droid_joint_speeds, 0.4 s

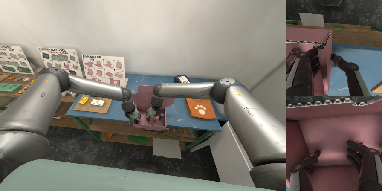R joints 82 12 -112 83 -65 -5 71, 508 -37 840, 1 0 -100, -1 100 0, 71, tips 0 -47 145, 23 41 146, 0 42 146, -23 42 146. L joints 85 29 -117 106 -57 -20 73, 483 122 849, 17 -5 -98, 2 100 -4, 4, tips 0 -3 142, 23 -24 145, 0 -24 145, -23 -23 145. Torso joints 814. Base. Head 6 49. Camera 131 11 1538, 65 7 -76, 10 -99 0

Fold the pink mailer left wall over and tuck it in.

[0.30, 0.14, 0.07, 0.52, -0.09, -0.02, -0.12, 0.22, 0.000, -0.030, 0.000, 0.000, 0.029, 0.000, 0.000, 0.030, 0.001, 0.000, 0.030, 0.001, -0.01, 0.03, -0.01, 0.02, 0.02, -0.03, -0.02, 1.00, 0.000, 0.004, 0.001, 0.000, 0.002, -0.002, 0.000, 0.004, -0.001, 0.000, 0.004, -0.001, 0.005, 0.000, 0.000, -0.002, 0.00, 0.00]
